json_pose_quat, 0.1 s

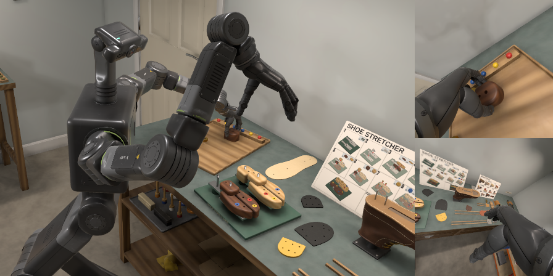R 422 -304 579, 0 0 -100, 100 0 0, 96, tips 15 -12 123, 21 106 124, 4 106 125, -13 107 122, -28 104 102. L 483 630 39, 0 0 -100, -69 -73 0, 55, tips 15 -10 124, 24 -80 126, 7 -81 126, -10 -40 66, -21 -39 59. Base. Camera 212 -1266 1022, 7 88 -47, 100 -5 6
{"right": {"position": [0.422, -0.304, 0.579], "rotation": [0.000, 0.707, 0.707, -0.001], "gripper": 0.096, "thumb": [0.015, -0.012, 0.123], "index": [0.021, 0.106, 0.124], "middle": [0.004, 0.106, 0.125], "ring": [-0.013, 0.107, 0.122], "little": [-0.028, 0.104, 0.102]}, "left": {"position": [0.483, 0.630, 0.039], "rotation": [0.002, -0.929, 0.371, -0.001], "gripper": 0.055, "thumb": [0.015, -0.010, 0.124], "index": [0.024, -0.080, 0.126], "middle": [0.007, -0.081, 0.126], "ring": [-0.010, -0.040, 0.066], "little": [-0.021, -0.039, 0.059]}, "base": [0.000, 0.000, 0.000]}

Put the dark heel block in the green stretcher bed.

{"right": {"position": [0.422, -0.305, 0.579]}, "left": {"position": [0.482, 0.630, 0.039], "gripper": 0.039, "thumb": [0.017, -0.031, 0.121], "index": [0.023, -0.072, 0.125], "middle": [0.007, -0.072, 0.124], "ring": [-0.010, -0.040, 0.063], "little": [-0.021, -0.039, 0.056]}}
